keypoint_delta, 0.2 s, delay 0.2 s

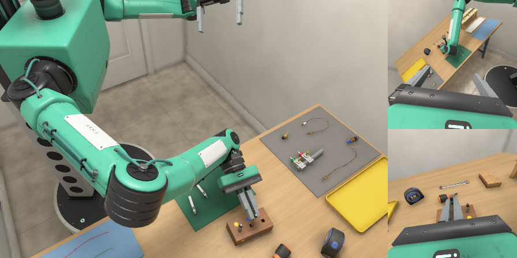R 155 745 333, 35 37 -86, -93 -1 -38, 7. L 72 442 776, 2 65 -76, -87 39 31, 110. Camera 842, -1 76 65, 100 1 0

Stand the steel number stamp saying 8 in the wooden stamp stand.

R499504501493499498506499503 L500500500500500500500500500
